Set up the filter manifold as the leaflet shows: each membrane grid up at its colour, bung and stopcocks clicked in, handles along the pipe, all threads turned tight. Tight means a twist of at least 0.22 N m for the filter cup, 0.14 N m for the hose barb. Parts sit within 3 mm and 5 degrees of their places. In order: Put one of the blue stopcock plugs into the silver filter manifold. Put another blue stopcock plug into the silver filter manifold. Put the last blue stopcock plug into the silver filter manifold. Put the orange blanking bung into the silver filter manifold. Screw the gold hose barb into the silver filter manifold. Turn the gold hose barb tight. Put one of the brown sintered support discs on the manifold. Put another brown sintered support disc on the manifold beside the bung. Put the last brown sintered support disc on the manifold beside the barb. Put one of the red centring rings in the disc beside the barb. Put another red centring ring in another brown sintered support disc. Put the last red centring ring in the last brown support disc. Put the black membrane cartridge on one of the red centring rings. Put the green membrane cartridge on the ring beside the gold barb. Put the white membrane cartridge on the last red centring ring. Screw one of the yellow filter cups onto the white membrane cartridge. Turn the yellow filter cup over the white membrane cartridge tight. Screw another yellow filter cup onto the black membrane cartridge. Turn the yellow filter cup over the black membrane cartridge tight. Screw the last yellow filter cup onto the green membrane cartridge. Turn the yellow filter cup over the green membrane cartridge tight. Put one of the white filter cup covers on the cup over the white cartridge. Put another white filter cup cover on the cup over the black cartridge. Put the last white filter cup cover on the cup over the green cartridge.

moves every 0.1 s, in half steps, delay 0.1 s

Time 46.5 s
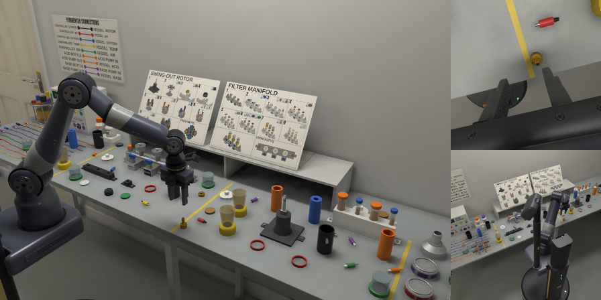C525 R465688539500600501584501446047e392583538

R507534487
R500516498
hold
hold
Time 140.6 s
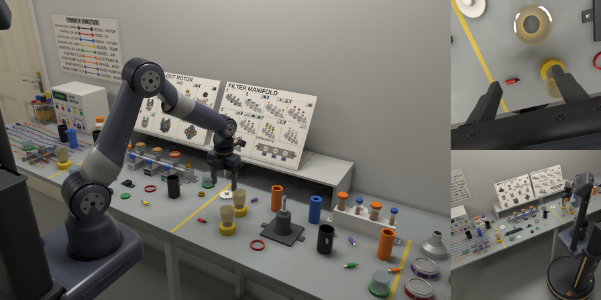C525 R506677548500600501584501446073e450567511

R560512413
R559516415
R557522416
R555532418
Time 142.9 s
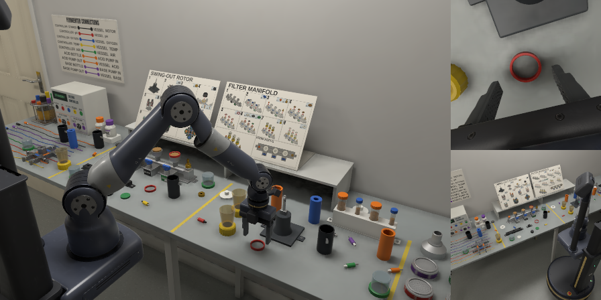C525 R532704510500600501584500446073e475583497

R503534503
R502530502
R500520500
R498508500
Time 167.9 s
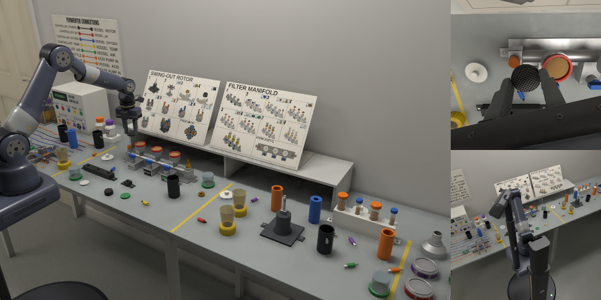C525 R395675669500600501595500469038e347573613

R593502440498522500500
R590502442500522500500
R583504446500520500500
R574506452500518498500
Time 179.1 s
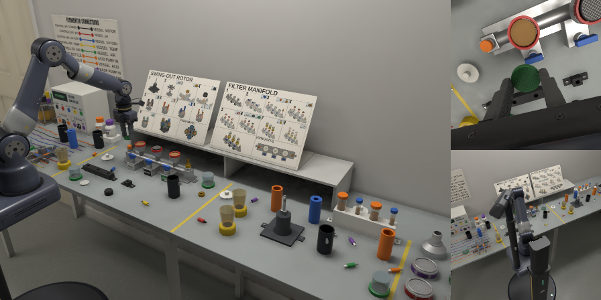C525 R394673654500600500580500440038e346567602

B499454501
B499446501
B499440500
B499438500
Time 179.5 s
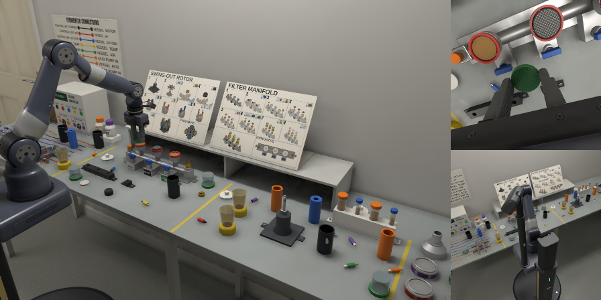C525 R411673643500600500580500440038e362567592

B500438501
B500440501
B499444500
B499451500
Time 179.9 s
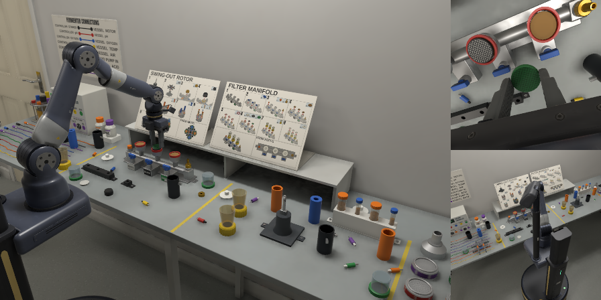C525 R434673629500600501580500440038e385567578

B499460501
B500471501
B500483500
hold
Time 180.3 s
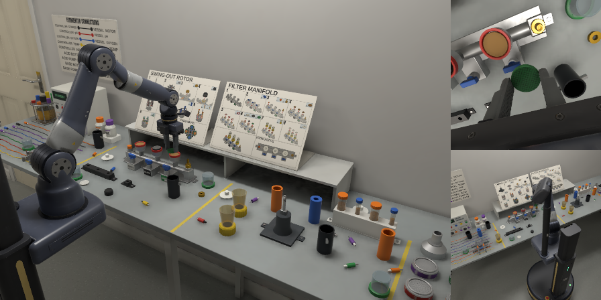C525 R449673619500600501580500441038e400567568

hold
hold
hold
R499500506
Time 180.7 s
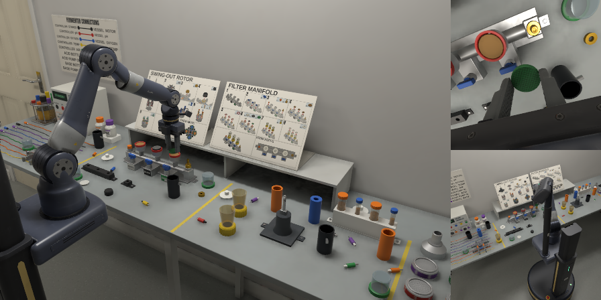C525 R450673618500600500580500441038e401567567

R498500520500498500500
R496500538500494500500
R493504552500492500500
R492512556500494500500
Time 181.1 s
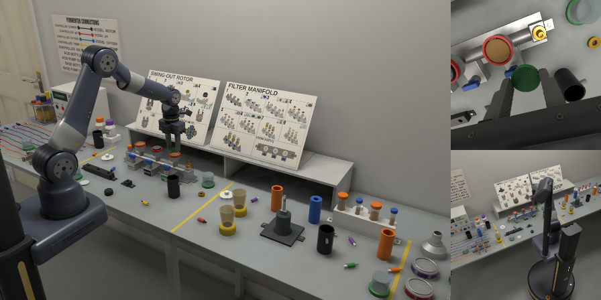C525 R450673623500600500582500442038e402568570

R493518552502494500500
R497518534
R499516516
R499508504
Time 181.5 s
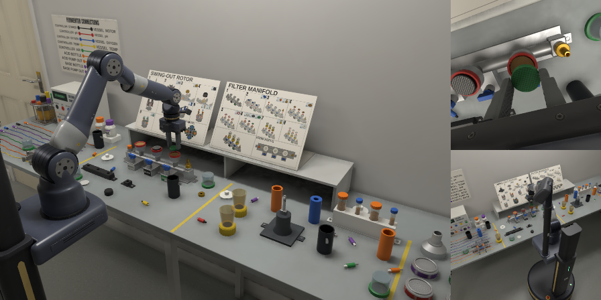C525 R448677634500600501584500446038e403573577

hold
hold
R498508498
R498518498
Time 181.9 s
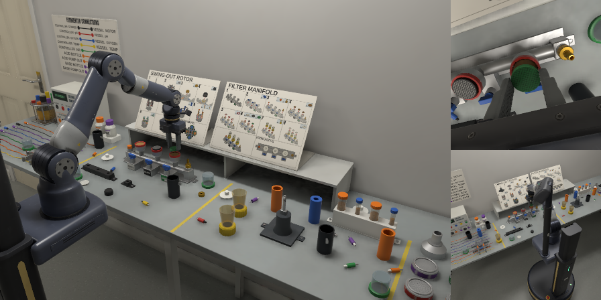C525 R448678635500600501584501446038e404574578

R498520498
R498518498
R498516498
R500514498
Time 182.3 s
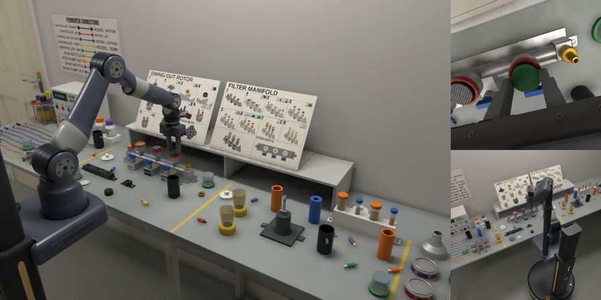C525 R448682635500600501584501446038e405576579

hold
hold
hold
R500498498500498500515
hold
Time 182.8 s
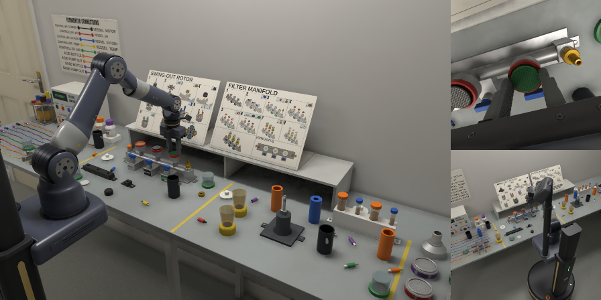C525 R448684635500600501584501446038e405576580

hold
R498498498
hold
hold
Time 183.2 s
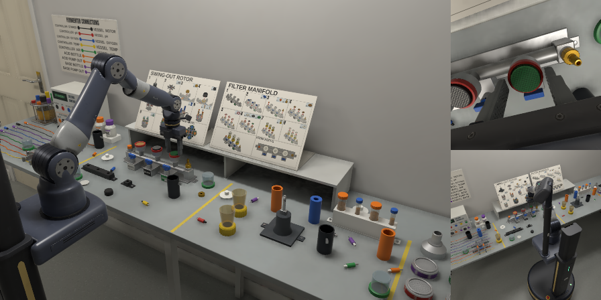C525 R448684635500600501584501446053e405576580

hold
R498486498
R495474497
R469468491500496500500
R438470485500490500509
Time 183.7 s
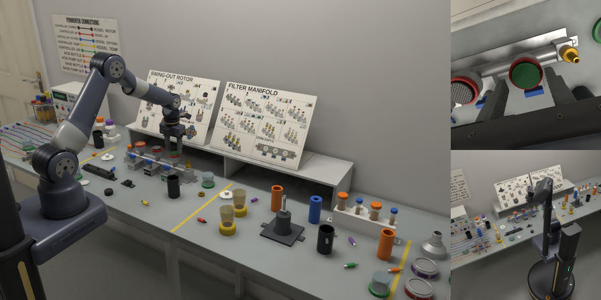C525 R448681635500600501584501446053e404575579

R414474481500486500500
R402484479500486500500
R398490478500484500500
R396492478500484500500
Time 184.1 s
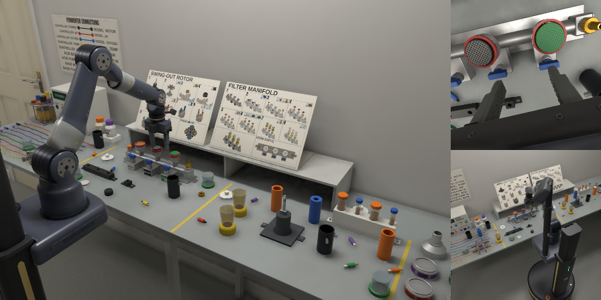C525 R430676631500600501589500454062e394567573

R397494476500484502500
R399496476500484502500
R398498478500484500500
R398500478500484500500
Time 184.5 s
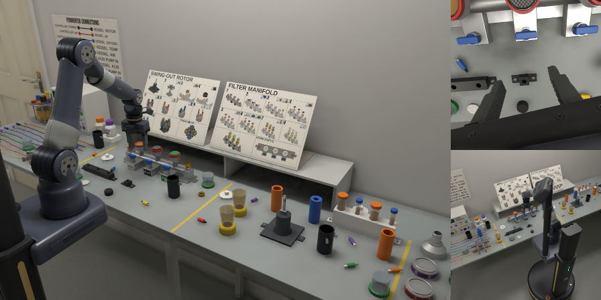C525 R408675627500600501594500466062e382561568

R400502479500484502500
R401506477500484502500
R401512477500484502500
R402518479500486502500
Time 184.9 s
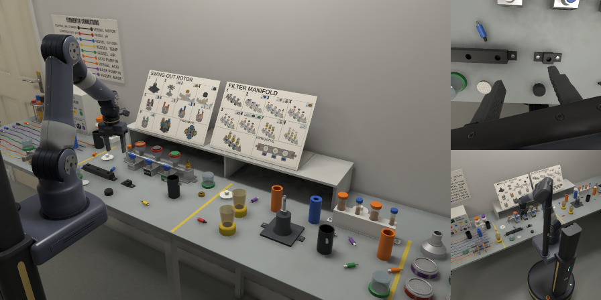C525 R385676623500600501597500478062e373557563

R404528479500486502500
R408538480500486502500
R418554482500486502500
R430566485500488502500
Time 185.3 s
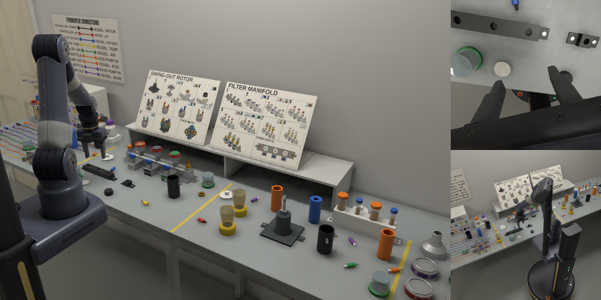C525 R363682618500600500599500489062e365558564

R449574489500492502500
R471572494502496500500
R486556497
R497534497
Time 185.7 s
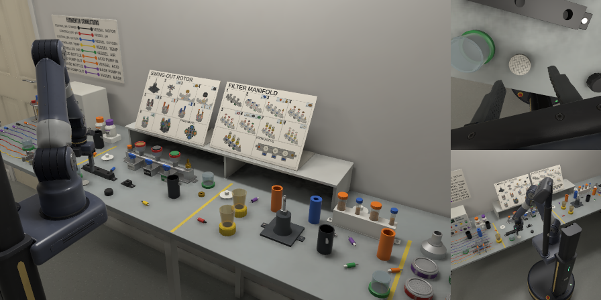C525 R351698616500600500600500495062e358564577

R500516498500500502500
R502504498
hold
hold
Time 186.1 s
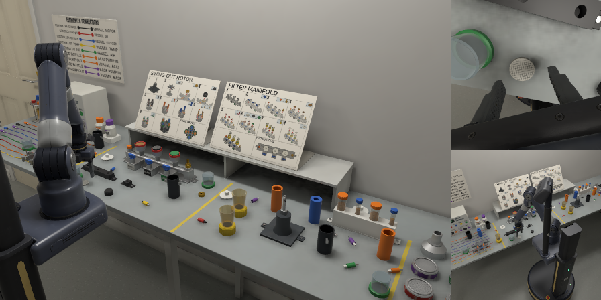C525 R350703616500600500600500495062e357567581

R498506500
R496516501
R496526501
R496532501
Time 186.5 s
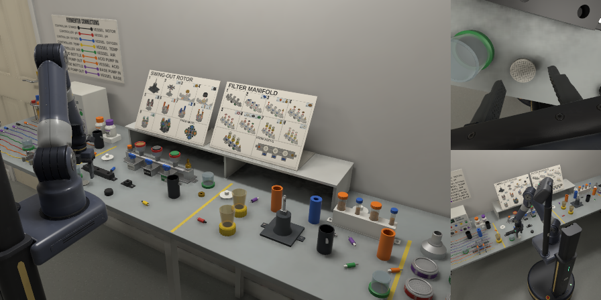C525 R350704616500600500600500495062e356568582

R496528499
R498520498
hold
hold
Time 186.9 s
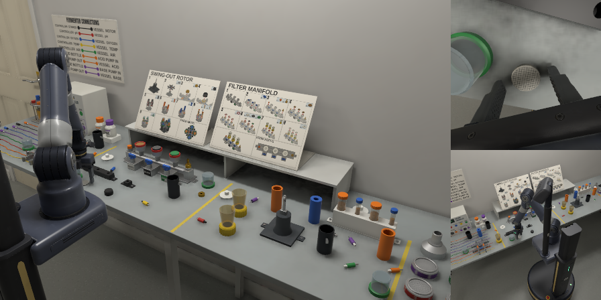C525 R349711617500600500600500495062e355572588

R502498498502498500468
hold
R502500498500500500500
hold
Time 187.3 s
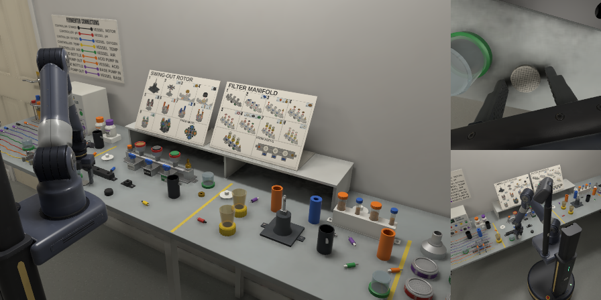C525 R349711617500600501600500496051e355572588

hold
R500498498
hold
hold
R502486498500500500490
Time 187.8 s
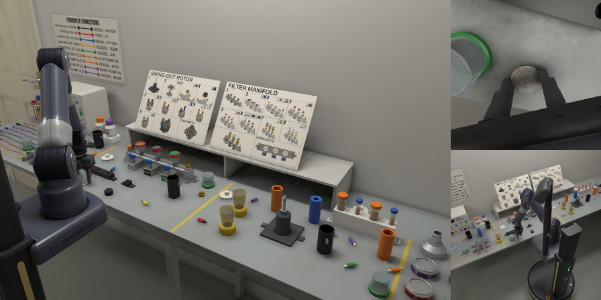C525 R349711617500600501600500496038e355573588

R502470500
R504446501
R509426506500502500500
R519412514500506500500
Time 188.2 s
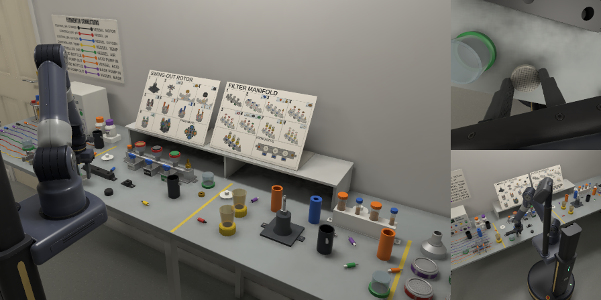C525 R350702617500600501600500496038e356568583

R530408523500508500500
R542416534500512500500
R555428547500516500500
R565446557500518500500
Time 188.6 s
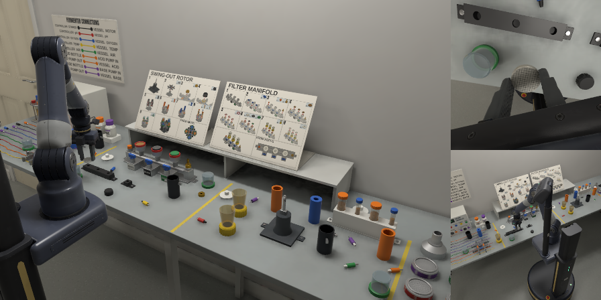C525 R357683623499600501599501488038e362560569

R572462563500520500500
R576478563498522498500
R580488566500522498500
R579496568500522498500
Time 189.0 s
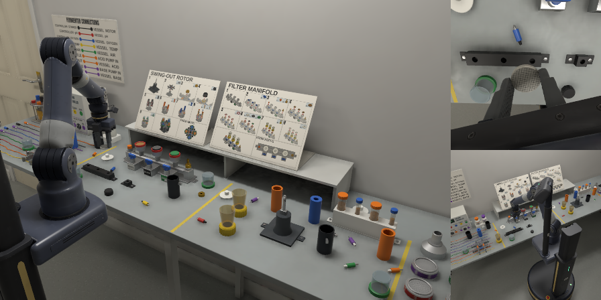C525 R373676637500600500596501473038e368561572

R579500568500522500500
R580502566502522500500
R580502566502522498500
R573504561500520498500
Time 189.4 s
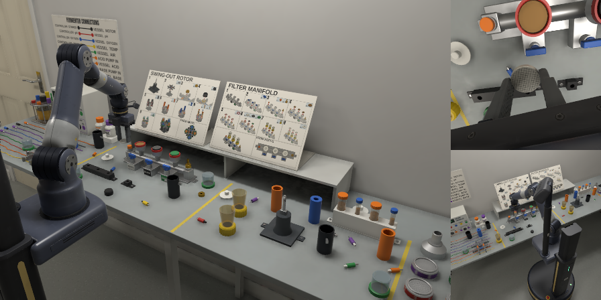C525 R391676652499600500590501457038e376568582

R562508552500516500500
R543510536502512500500
R526510520502508498500
R511506506
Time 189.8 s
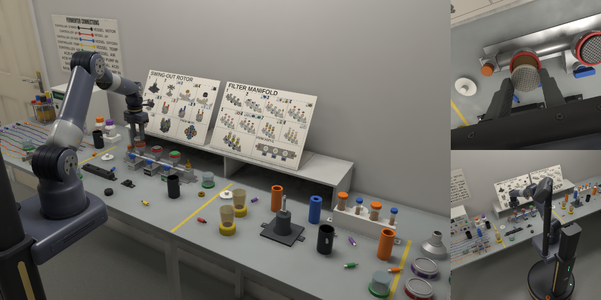C525 R403678663499600501585501447038e383576591

hold
hold
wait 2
R498506498
R498516498
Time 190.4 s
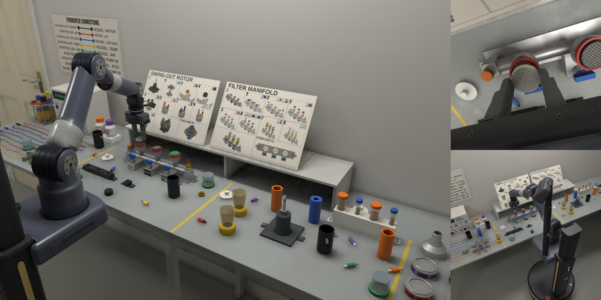C525 R404679663500600501584500446038e384577592

R498520498
R498516498
R498514498
R500514498
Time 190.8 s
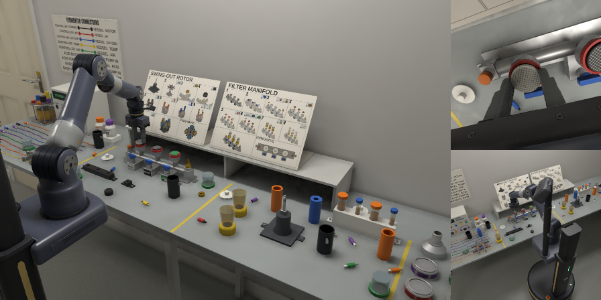C525 R404683663500600501584500446038e384579593

R500508498
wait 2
R500500498
R500498498500500500515
hold
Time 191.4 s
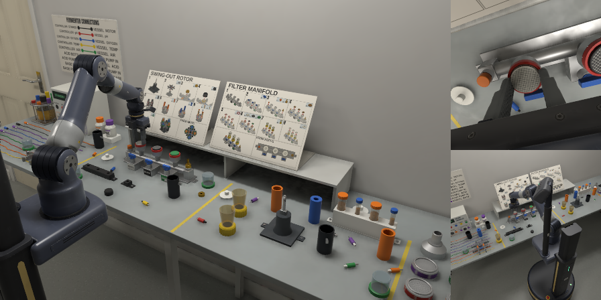C525 R404684663500600501584500446038e384580594

hold
hold
hold
hold
R498484498
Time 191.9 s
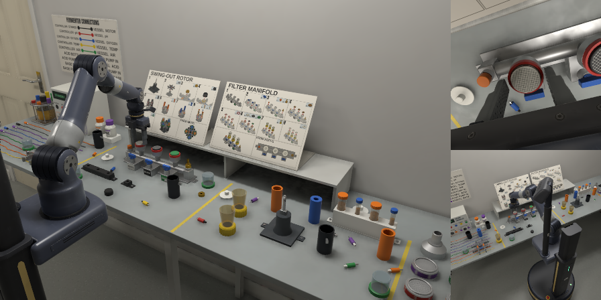C525 R404684663500600501584500446053e384580594

R493472496
R465466492
R435468490500500500529
R412476489
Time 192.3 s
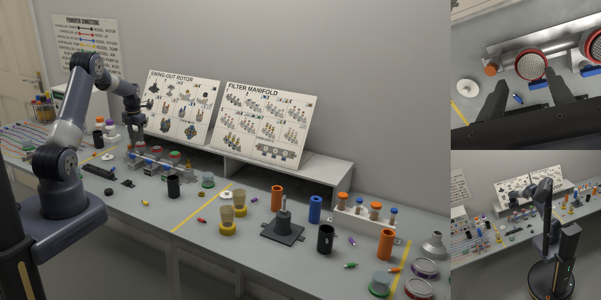C525 R398679663500600501584500446055e382577592

R398484488
R395490486
R395492486
R394494487500500502500
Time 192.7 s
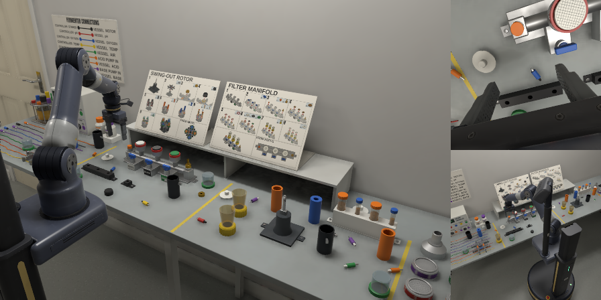C525 R376676661500600501584500446082e372572588

R394496487
R395498486
R395500486
R394502487
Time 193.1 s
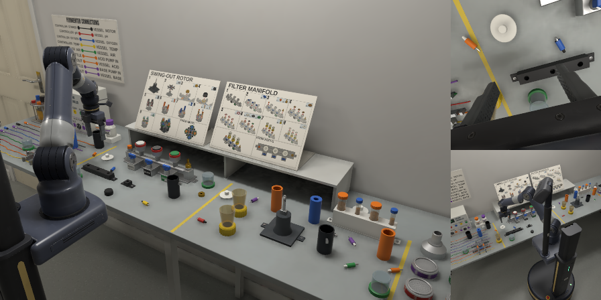C525 R352675659500600501584500446082e361571587

R396502488
R396504488
R398506488
R404510488
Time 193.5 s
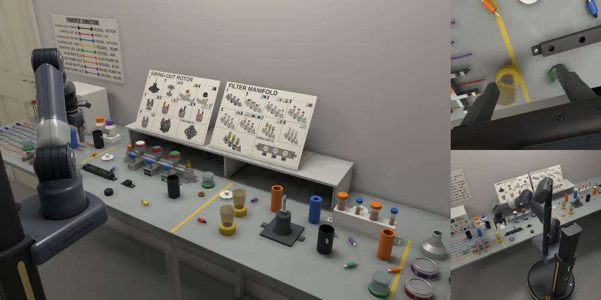C525 R328676656500600500584500446082e350573587

R416516490
R444518492
R472516496
R490508498
